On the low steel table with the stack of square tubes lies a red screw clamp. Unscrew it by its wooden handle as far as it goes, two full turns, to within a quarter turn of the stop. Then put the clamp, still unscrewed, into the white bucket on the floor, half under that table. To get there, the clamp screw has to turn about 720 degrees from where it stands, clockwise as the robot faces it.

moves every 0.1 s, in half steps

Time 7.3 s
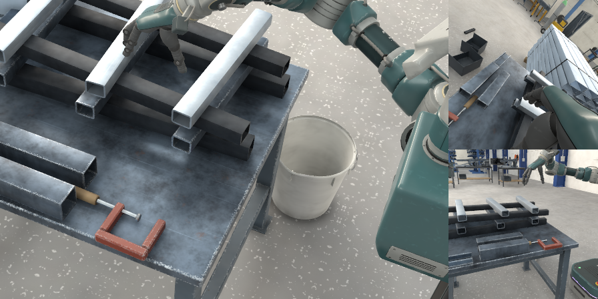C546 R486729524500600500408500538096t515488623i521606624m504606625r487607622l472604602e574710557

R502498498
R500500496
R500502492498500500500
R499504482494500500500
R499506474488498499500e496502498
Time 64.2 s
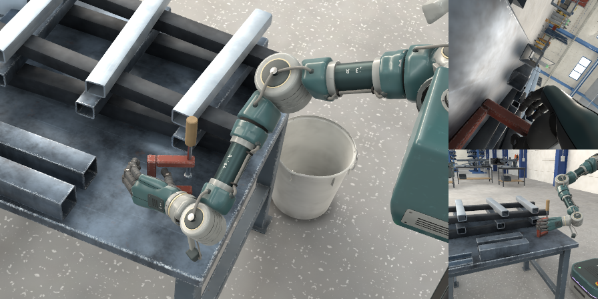C546 R486794506497524597400506495042t514518624i521575625m504575625r487575621l473578609e551734516

R509464454470502502500
R512450463464504502500
R514440473462504502500e502468540
R515432481462504500500e505464546
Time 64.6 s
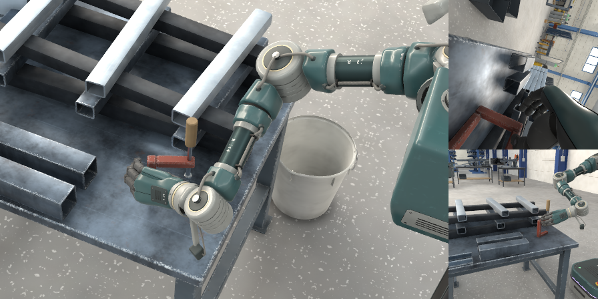C546 R488786497498548588400504496042t514518624i521575625m504575625r487575621l473578609e551729523

R517428487464504500500e511466549
R518430495464504502500
R518432501464504502500
R520432509464504500500
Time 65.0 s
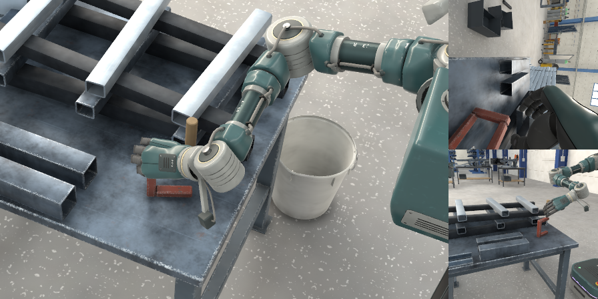C546 R492772495499570571400502497042t514518624i521575625m504575625r487575621l473578609e555723534

R519432513464504500500
R521436519464504502500e539478558
R523438525464504502500
R522442529464502500500
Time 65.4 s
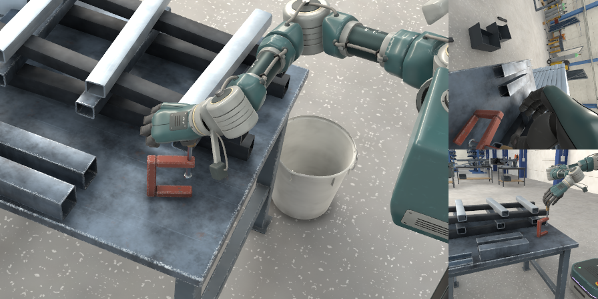C546 R496758499500587549400500500042t514518624i521575625m504575625r487575621l473578609e564718547

R522450531464502500500
R524460533464504500500
R526470536464504500500
R526484538464504502500
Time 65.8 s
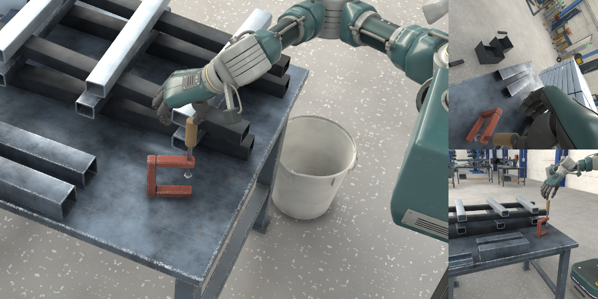C546 R502750506500597524400500502042t514518624i521575625m504575625r487575621l473578609e577718558

R524494535464504502500
R520504527470502500500
R515510519480508501500
R510508509490542499500
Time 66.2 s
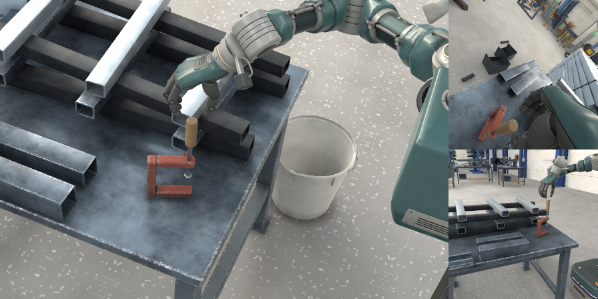C546 R506750512500600502400499506042t514518624i521575625m504575625r487575621l473578609e590720564

R504502500496578500500e459508478
R498500494500594500500
R498498494502598500500e421502451
R500500496500598498500e422476456
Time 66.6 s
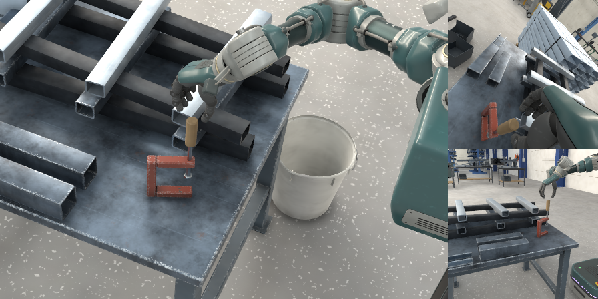C546 R506751511500600499423501564042t514518624i521575625m504575625r487575621l473578609e578722557

R500498496502592500500e428434466
R502498498504560500500e453432481
R502496500
hold
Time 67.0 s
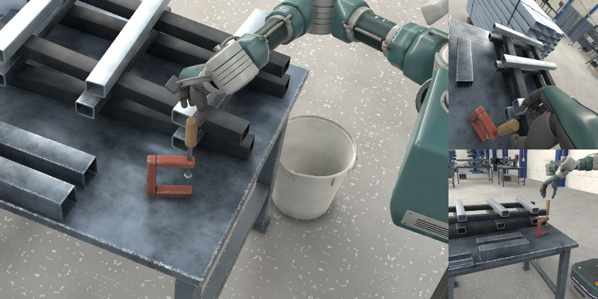C546 R506751511499600500458500591042t514518624i521575625m504575625r487575621l473578609e568711553

hold
R500514492500500500500e498498498
R499532486e494490496
R499540488e496486500
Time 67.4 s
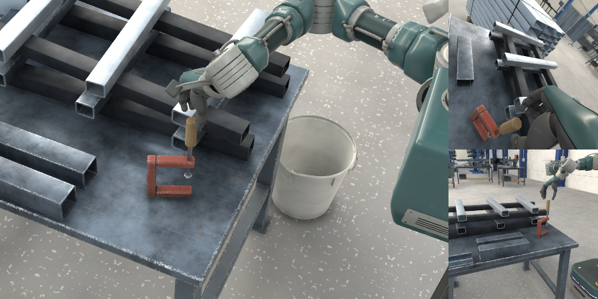C546 R506754511500600500458500591042t514518624i521575625m504575625r487575621l473578609e568711552

R500540494e498490500
R502532498e500494500
R502522498e500490502
R502510498
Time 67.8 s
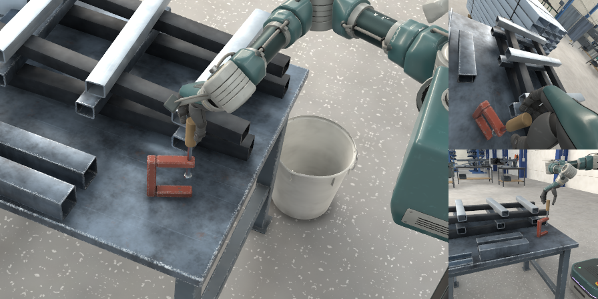C546 R506761510500600500458500591042t514518624i521575625m504575625r487575621l473578609e567708552

hold
hold
Rt501503500i500497500m500497500r500497500l500498500
Rt501508500i500492500m500492500r500492500l500492500
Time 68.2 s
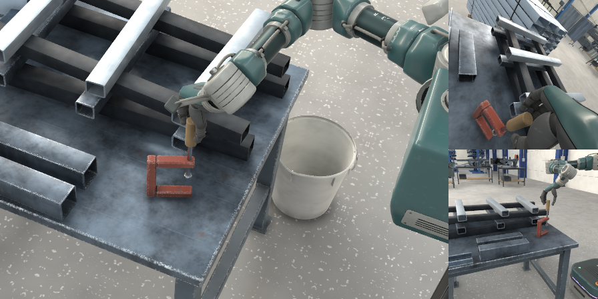C546 R506761510500600500458500591039t515520624i521574625m504574625r487574621l473576609e567708553

Rt500512500i500488500m500488500r500488500l500488500
Rt500511500i500489500m500489500r500489500l500488500
Rt500505500i500494500m500495500r500495500l500495500
Rt500499500i500501500m500497500r500497500l500497500
Rt501512496i500492497m501497498r500496500l500496500
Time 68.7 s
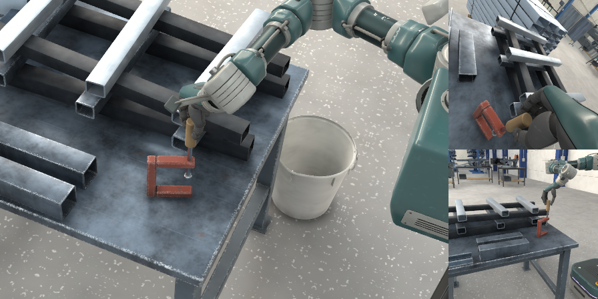C546 R506761510500600500458500591020t515529624i521565626m504563626r487562622l473565609e567708553

Rt503526490i499484495m501493497
Rt503526490i499484495
Rt503522492r500498500l500498500
Rt502520493
Rt502519493i499485495
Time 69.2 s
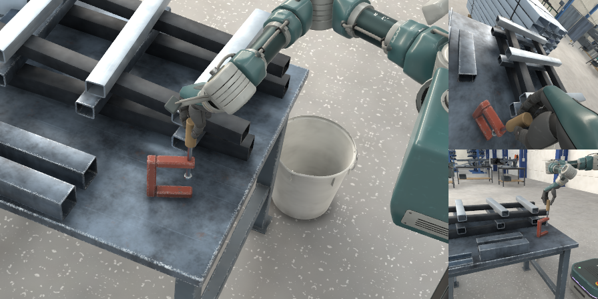C546 R506762510500600500458500591016t515532623i521564626m504562625r487558622l472560609e567708553

Rt502518494i499486496
R500498498500494500500t502516495i499488496m500495498
R500498498500460500500t502515495
R500500500500422500500t502514496
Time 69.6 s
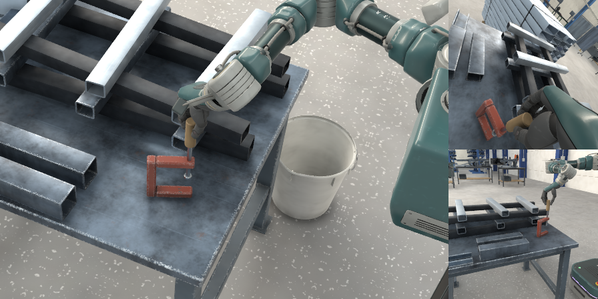C546 R506761510500600500441500580016t516531624i520563626m504561625r487557622l472559609e569707555

R502500502500404500500e577482556
R502498500500400500500t500516495
R502498498500400500500t499518494i500487496e578480544
R502498500500402502500t499521492i500486495m500495498
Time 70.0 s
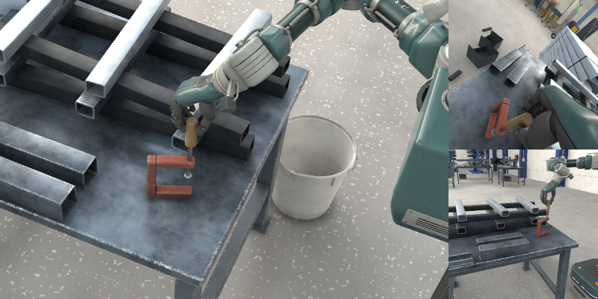C546 R506762511501600500404501528016t517531624i521563625m504561625r487557622l472559609e585703565

R502498500500408502500
R502500502500416500500t500521492i499485495m501494498r500498500l500499500e537478516
R500500500500422500500t500521493m501493498
R498498500498426500500
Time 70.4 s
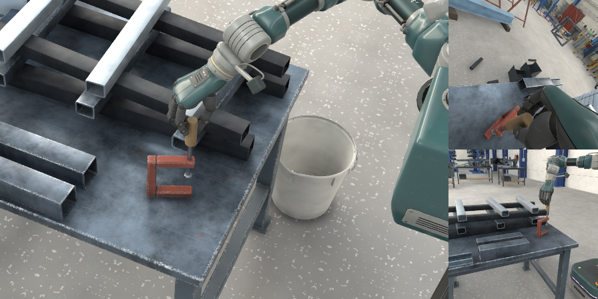C546 R506761511500600501409500459015t516532624i521563625m504561625r487556622l472559609e594699569

R498498502498428500500t499519493l500499500
R498500502500428502500t499518494i500486496m501494498
R498500498500426502500t499516495i500488496e479548489
R500500498500422500500t499515495m500495498
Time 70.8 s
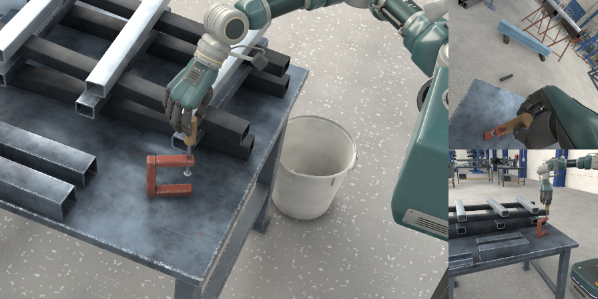C546 R506761512499600500438500422015t516532624i522563626m504561625r487556622l472558609e592704568

R500500500500412498500t498514496i499490497
R500500498500402498500t498513496m500496498
R498500498500400500500t498512496i499491497
R500500498502400500500e419504447
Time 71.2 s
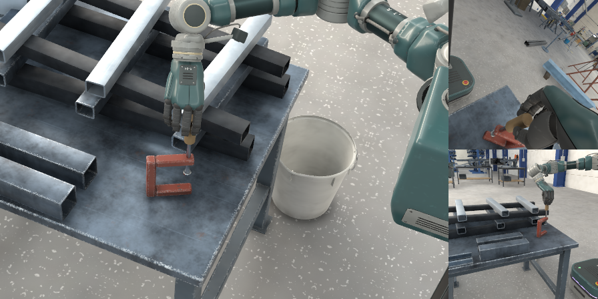C546 R506761513500600499511499401016t516531624i521563625m504561625r487556622l472558609e579710561

R500502498502398500500e417490441
R498500498502408498500t499515495i499490497
R500500498502444498500t499518494i499488496m501495498e452488461
Rt499519494i499487496m501494498
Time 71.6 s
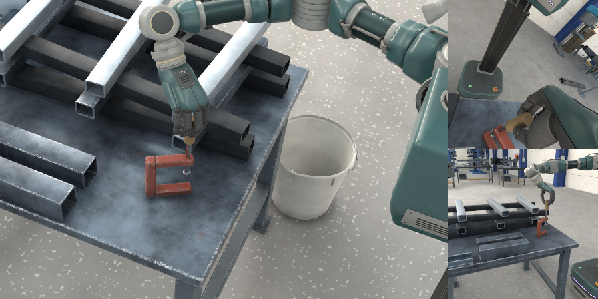C546 R505761512500600499559499419015t516532624i521563626m504561625r487556622l472558609e565707551

Rt499519494i499486496
hold
Rt499517494i499487496
Rt499508498i500494498m500497499
Rt500499500i500500499m500501500
Ri500501500r500501500l500501500
Rt500499500i500502500m500502500r500502500l500502500
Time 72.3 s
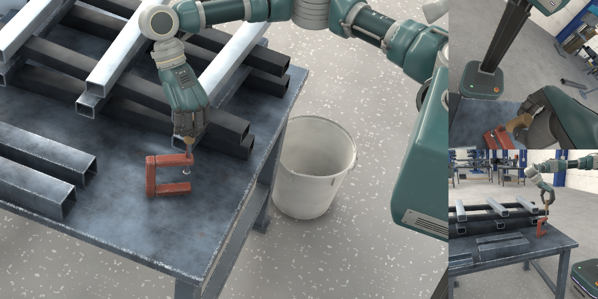C546 R505761513500600500559500419019t515530624i522564626m504563625r487556622l473558609e565707550

Rt500499500i500502500m500502500r500503500l500503500
Rt500497500i500503500m500504500r500504500l500504500
Rt500492500i500507500m500508500r500512500l501509500
Rr500513500l500509500
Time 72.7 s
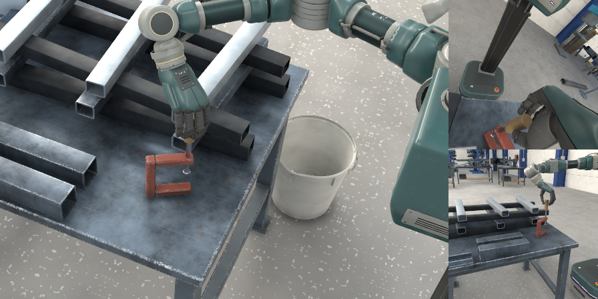C546 R505761513500600500559500419026t515526624i522568626m504567625r487561622l473563609e565707550

Ri499504500r500511500l500510500
Rt500499500l499507500
hold
Rl500502500
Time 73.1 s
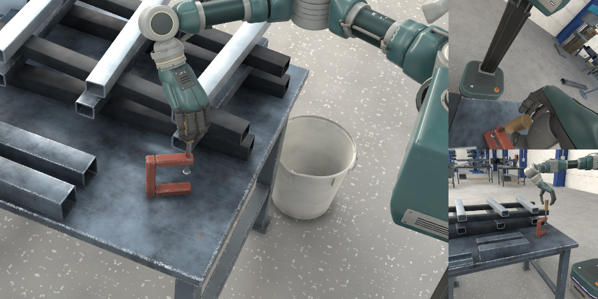C546 R506761513500600500559500419035t515522624i521572626m504572626r487572622l472574609e565707550

R502500498500528500500t500495501i500505500m500506500r500505500l500506500
R502500498500570500500t500491501i500509500m500509500r500509500l500509500
R504498500500598500500t500492500e575504558
R504498500500606502500
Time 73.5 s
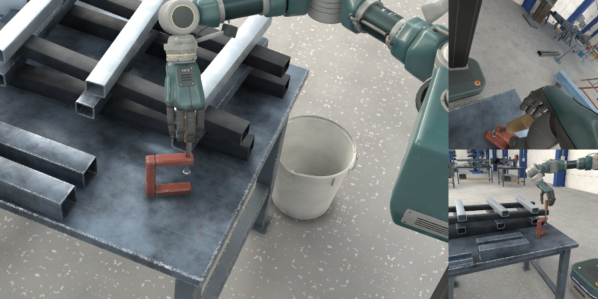C546 R506762513501600501510500400051t515514625i521580626m504580626r487580622l472582609e574708558

R502498498500608502500
R500498498498608502500e576482542
R500498496498598502500e560464531
R502496496498584502500
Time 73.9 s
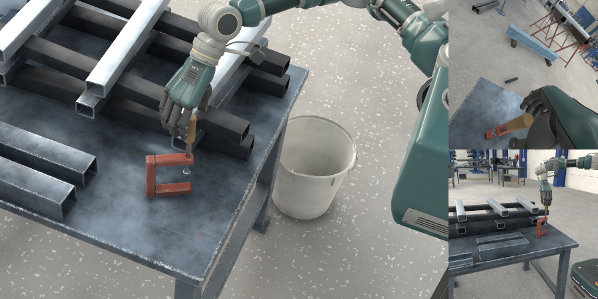C546 R506762513500600500439500421052t515513624i521581626m504581626r487581622l472583609e590703567

R502498496500576502500
R502500496500572500500
R502498496498572500500
R502498496500572500500
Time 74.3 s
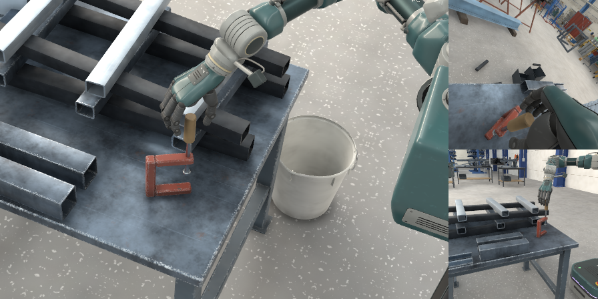C546 R506762513500600500407500463052t515513624i521581626m504581626r487581622l472583609e595699569

R500498498500580500500
R498500498500592500500e481582487
R498500498500602500500
R500502502500608500500t500502500m500499500r501499500
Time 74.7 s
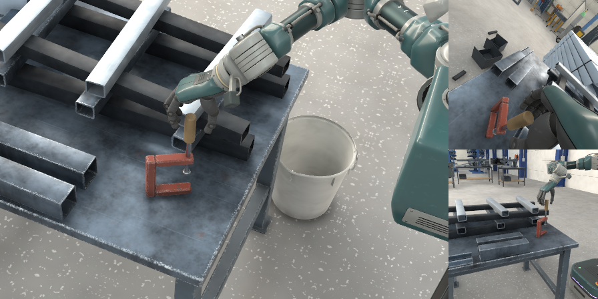C546 R506762513501600499402501522052t515513624i521581626m504581626r487581622l472583609e590710566

R498496498502608500500t500505500i500495500m500495500r500495500l500496500
R498500498500608500500r500495500e415522445
R498500498500608498500t500501500i500499500m500499500r500496500l500496500e417508443
R500500498500606498500t500510499i500496499m500498499e419474443
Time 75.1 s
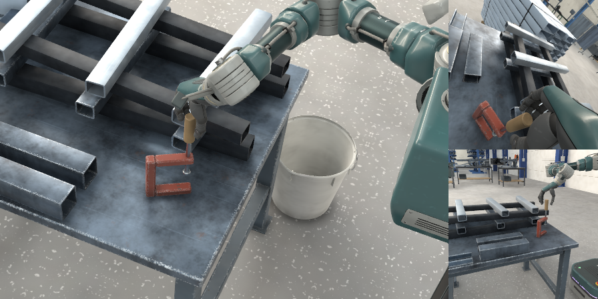C546 R505762513499600499456501590045t515517624i521577626m504577626r487576622l472579609e572714556

R502500498502578498500t500501500i500499500m500499500e440462457
R502498500502538498500t500506499i500495499m500497499
Rt500497500i501500500m500499500
hold
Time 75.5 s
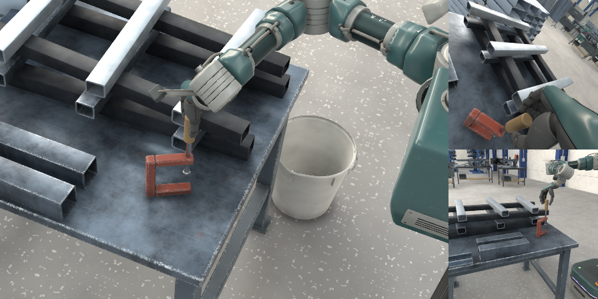C546 R506762514499600500482500598038t515521624i521574625m504575625r487576622l472578609e565709550

Ri500502501
R500500494
Ri499500500e496488498
R502500494t500505500i500493499m500494500r500494500l500495500
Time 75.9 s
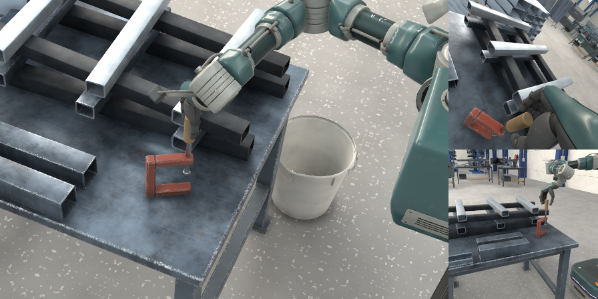C546 R505762513500600500481500598040t515519624i521575626m504575625r487576622l472578609e565709550

Rt500511500i500488499m500489500r500488500l500489500
Ri500488500m500489500r500488500l500489500
R500498498t500509500i500494500m500495500r500495500l500490500
Rt500502500i500502500m500495500r500495500
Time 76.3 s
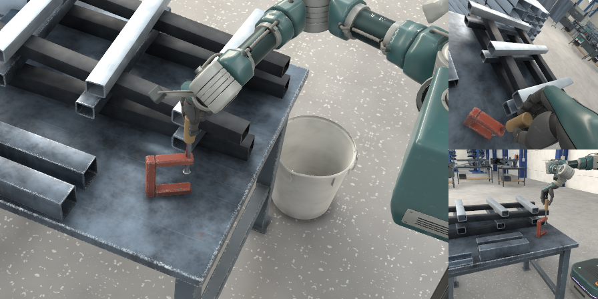C546 R506762513500600500481500598020t515529624i521565626m504564625r487564622l472565610e564708550

Rt500505498i500496498m500499499r500495500l500495500
Rt502519493i499487496m500495498
Rt503529488i499482494m500494497
R500498498502472500500t503526489i499484495e511470515
